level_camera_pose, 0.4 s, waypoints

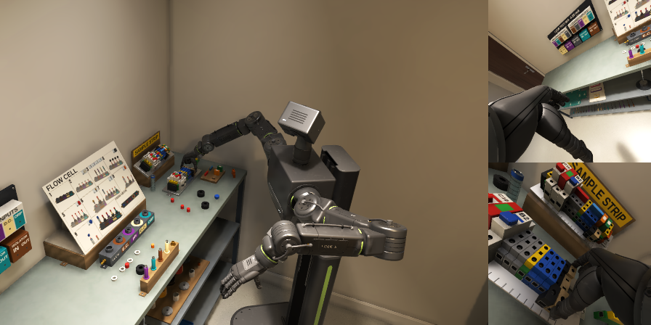R -205 1147 1907, -3 100 1, -94 -3 35, 51, tips 11 -3 105, 12 84 105, 5 37 53, -9 36 47, -18 35 43. L 63 843 795, 0 100 0, 98 0 21, 81, tips 13 10 103, 18 -89 104, 3 -90 105, -11 -90 102, -24 -88 86. Base. Camera 1193, 4 49 87, 100 -8 0
R449787727497600501406497535051t500500500i500500500m500500500r500500500l500500500 L516711449500600500598500521081t500500500i500500500m500500500r500500500l500500500 B500500500

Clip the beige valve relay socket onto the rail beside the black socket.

R449791727499600501406499535034t504547495i504453496m500500499r501499500 L515711449500600500598500521081
